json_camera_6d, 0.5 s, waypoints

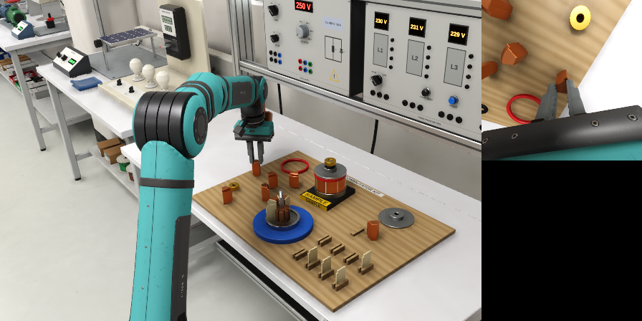R 48 -4 1533, 9 88 47, -95 -6 29, 17. Camera 796, -9 -88 -47
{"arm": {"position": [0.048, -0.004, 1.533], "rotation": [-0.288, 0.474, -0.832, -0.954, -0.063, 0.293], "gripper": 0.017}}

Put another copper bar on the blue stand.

{"arm": {"position": [0.050, -0.029, 1.385], "rotation": [-0.232, 0.478, -0.847, -0.967, -0.022, 0.252], "gripper": 0.000}}
